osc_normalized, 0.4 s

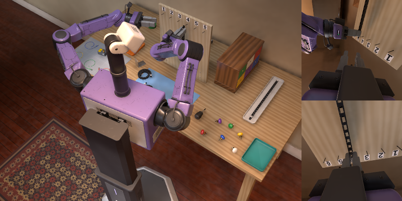R 642 -2 384, 98 -18 0, 18 98 0, 11. L 585 144 434, 24 -97 0, 97 24 -1, 25. Base. Camera -662 -608 1597, 52 34 -78, 48 -88 -7

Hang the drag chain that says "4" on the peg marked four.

[0.041, -0.011, -0.008, 0.000, 0.000, 0.000, 1.00, 0.000, 0.000, 0.000, 0.000, 0.000, 0.000, 0.47, 0.000, 0.000, 0.000]
